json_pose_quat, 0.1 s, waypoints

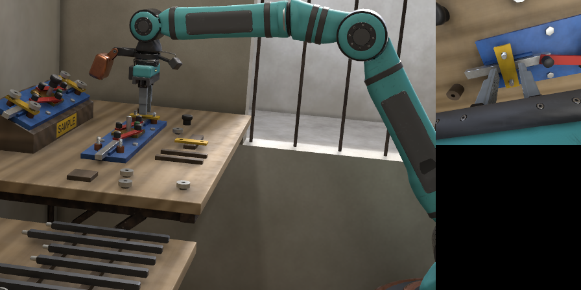R 919 35 51, 0 0 -100, -11 99 0, 33. Camera 250 1839 447, 24 -94 -24, -96 -26 7
{"arm": {"position": [0.919, 0.035, 0.051], "rotation": [0.000, 0.054, -0.999, 0.000], "gripper": 0.033}}

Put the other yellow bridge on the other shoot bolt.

{"arm": {"position": [0.902, 0.049, 0.068], "rotation": [-0.001, 0.054, -0.999, 0.000]}}
